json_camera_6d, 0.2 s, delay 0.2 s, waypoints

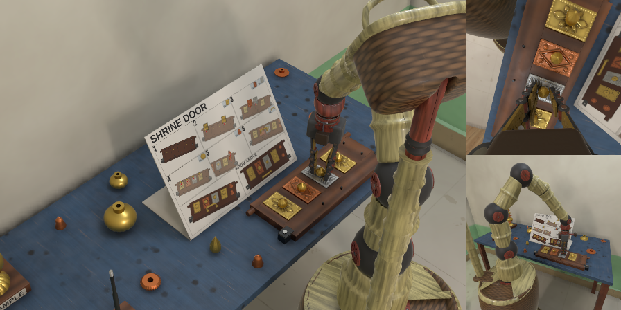R 242 38 1962, -1 73 68, -93 -25 26, 27. Base. Camera 1422, 1 -73 -69
{"arm": {"position": [0.242, 0.038, 1.962], "rotation": [-0.362, 0.634, -0.683, -0.932, -0.251, 0.261], "gripper": 0.027}, "base": [0.000, 0.000, 0.000]}

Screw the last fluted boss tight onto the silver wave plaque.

{"arm": {"position": [0.242, 0.037, 1.963], "rotation": [-0.366, 0.633, -0.683, -0.931, -0.255, 0.262], "gripper": 0.014}, "base": [0.000, 0.000, 0.001]}
